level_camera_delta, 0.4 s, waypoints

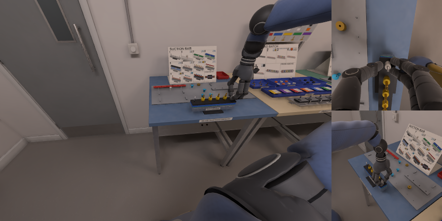R 398 347 573, 0 100 0, 10 0 -99, 18, tips 0 -21 176, 15 19 178, -15 19 178. Base. Camera 429, 0 63 78, 100 0 0

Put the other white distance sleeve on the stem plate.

R492460505500501500499t500499500i500500500m500500500 B500500500
